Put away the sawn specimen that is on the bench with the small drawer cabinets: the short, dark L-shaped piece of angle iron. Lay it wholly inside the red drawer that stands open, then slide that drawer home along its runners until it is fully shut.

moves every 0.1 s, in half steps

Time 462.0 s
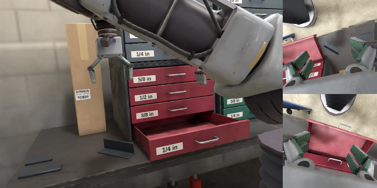C508 R577524447500600499405500468112e676481441 L475511415500600501405500468112e482467315

R504498499 L504496499500500500460
L504522511503490503460
L505562532512474509460
L506590547515464514500
L506594551515462514500
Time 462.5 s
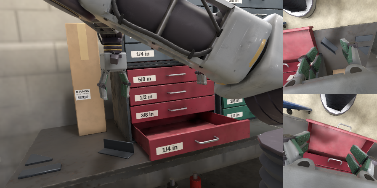C508 R577524447500600499405500468112e676481441 L476526423492599507414497450070e481468317

L507594550517462513500
L507596550518462515500
R503496497 L507594549518462515500
L507594549517462513500
L507596550519462512500
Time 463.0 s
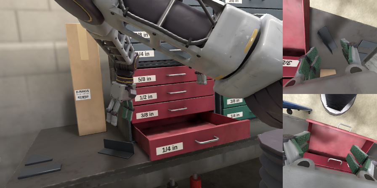C508 R577524447500600499405500468112e676481441 L476549436478596515434496425070e483466330

L507596550518462515500
L506568536515472512500
L505528515
L503500501
hold
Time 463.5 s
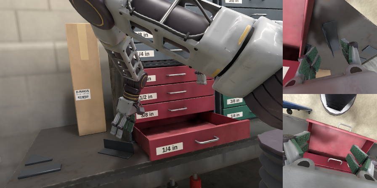C508 R577524447500600499405500468112e676481441 L477564443467593518451500413070e487466342

hold
hold
hold
L504494501
hold
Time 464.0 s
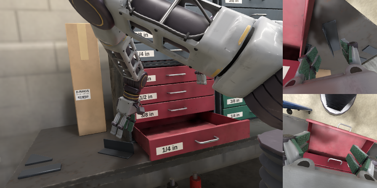C508 R577524447500600499405500468112e676481441 L477564444467593518450500413070e487466342

hold
L503496497
hold
L500502500500500500468
L488526508e485534516
L478550514500502500500e480550526
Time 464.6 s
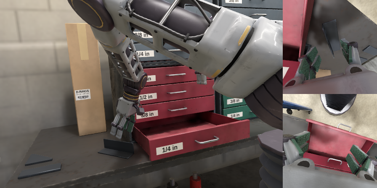C508 R577524447500600499405500468112e676481441 L476565444467593519450500413070e486468343

L471562515e489544534
L476554515
L484542510
L491530505
L496514501
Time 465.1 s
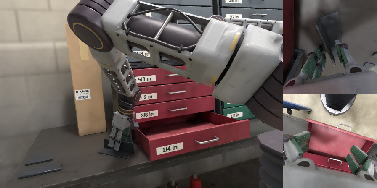C508 R577524447500600499405500468112e676481441 L470580448468593518450500413038e484476350

hold
hold
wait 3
L503496497
hold
hold
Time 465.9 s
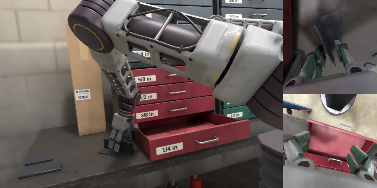C508 R577524447500600499405500468112e676481441 L470581448468593519450500414038e484476350

L501494497500500500462
hold
hold
hold
hold
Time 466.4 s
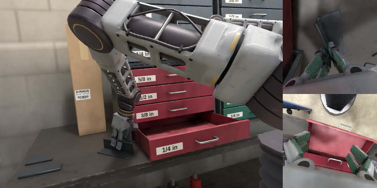C508 R577524447500600499405500468112e676481441 L470581448468593519450500414005e484476350

hold
hold
L503478497
L506448492
L510416480
L517400460
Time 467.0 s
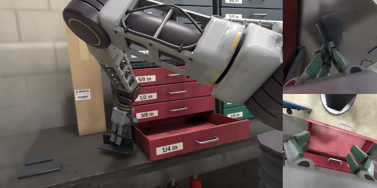C508 R577524447500600499405500468112e676481441 L470572446468593519450500414005e483473344

L522396448501502502500
L522400443
L517426458
L508464480
hold
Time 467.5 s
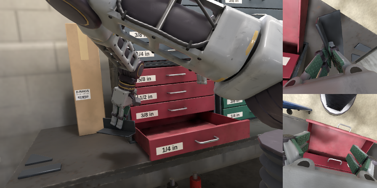C508 R577524447500600499405500468112e676481441 L474553435468593520449501414005e482468328

hold
R506502494503500501460 L510492503
R520522472510500503460 L542490510
R534546452517500507460 L580490520
R545562441522500509460 L604490529
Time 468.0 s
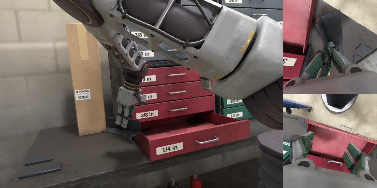C508 R579528444499600503405500468096e682482441 L479554437468593519449500414005e484466333

R548568438524500508460e548504498 L610490535e517502566
R544574438526500508464 L610492535500502500500e505524566
R537578442527500510500 L605496532e507528568
R529584456527500510500 L603498533e521516571
R525594470529500509500 L605500532e527518575
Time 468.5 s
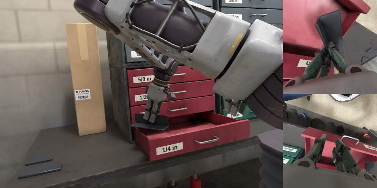C508 R590551427489595530405500468029e691484441 L510554448468593519449500414005e489468350

R518600485529500509500 L593520528e526524572
R508598497526500508500 L566550519
R503570501517498507500 L538574510500502500500
R500528500508498504500 L513582502
L501566496
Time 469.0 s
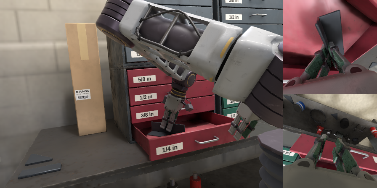C508 R593572426483587547405500467029e686490443 L526569453468593519448500414005e494474365

L500540494
L498516494
L501502496
hold
hold
R502498499
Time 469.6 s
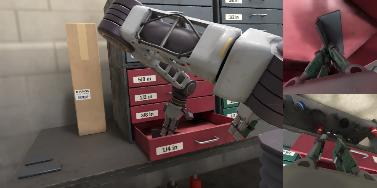C508 R592571426483587547406500467029e686490443 L525575453468593519448500415005e494476367

hold
R504496499
hold
hold
L502500499500500500528
hold
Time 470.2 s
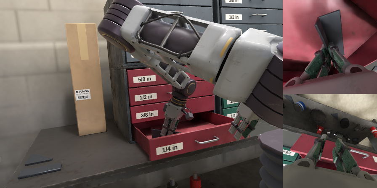C508 R593571426483587547406500467029e687490443 L525575453468593519448500415005e494476367

hold
hold
hold
L508472493
L521440486e499484485
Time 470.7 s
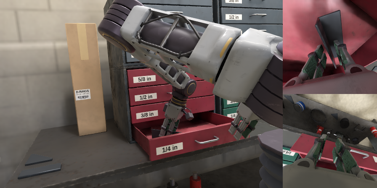C508 R593571426483587547406500467029e686490443 L526574453468593519448500415034e494475366

L525418480e498476477
L519416476e499472475
R495498515 L500418477e492474467
R486500539 L480422475e485482459
R479498561 L463428473e478488451
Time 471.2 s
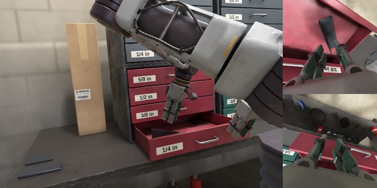C508 R592571429483587547405500467029e687490443 L528555448468593520448500415034e492468356

R476496575 L456432471e475494447
R472496587 L465452479
R470496594 L484480491
R471494596e490506501
R471494596
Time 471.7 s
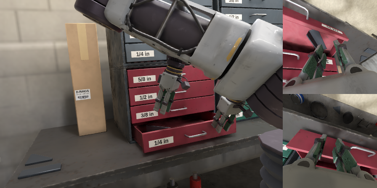C508 R584572452484587546405500468029e687492444 L521543443468593519448500415034e488467347

R471494591503500501500
R471494591
R472494589e474506503
R472494589
R479494571
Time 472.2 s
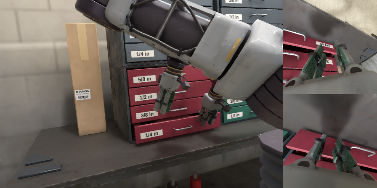C508 R575572477484587547405500468030e681495445 L521543443468593519448500415034e488467347

R486494545
R494496524
R494496519
R496496512
R497496510
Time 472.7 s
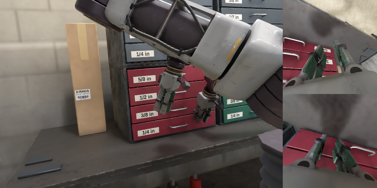C508 R573571484484587547405500468030e679496445 L521543442468593519448500415034e488467347

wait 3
L502498499
hold
L500498500
hold
hold
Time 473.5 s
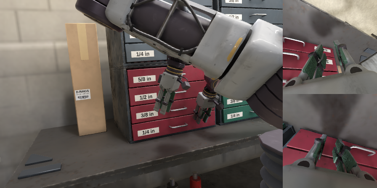C508 R573571484484587546405500468030e679497445 L521543442468593519448500415034e488467348

R510490473503500501540 L500500500
R521482439503500501540e524480496
R528480413500500500540e530476494
R531476408500500500540e525478493
R533478408500500500540e523484494 L504494494
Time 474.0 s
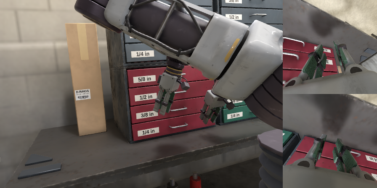C508 R578567467483586547405499468038e685492444 L520544443468593519448500415034e488467347

R529482415500500500540e517484494
R518490449499500498540e508492497
R508498480499500498525
hold
hold
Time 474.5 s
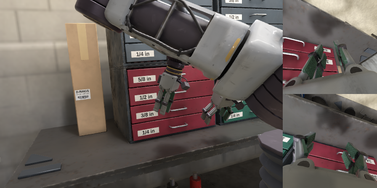C508 R581565459484586548405500468090e687490443 L520544443468593519448500415034e488467348

hold
R503496497
R503494497
R502494495
hold
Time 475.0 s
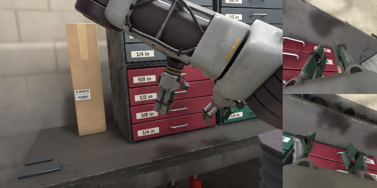C508 R582565458484586548405500468090e687489443 L520543443468593519448500415034e488467347

hold
R502498499
hold
hold
hold
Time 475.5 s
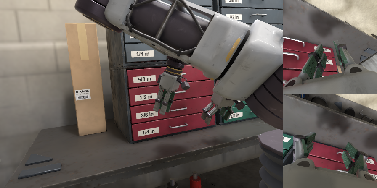C508 R582565458484586548405500468090e687489443 L520543443468593519448500415034e488467347

hold
hold
hold
hold
hold
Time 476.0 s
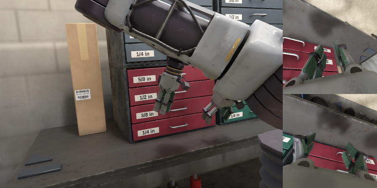C508 R582565458484586548405500468090e687489443 L520543443468593519448500415034e488467347

done
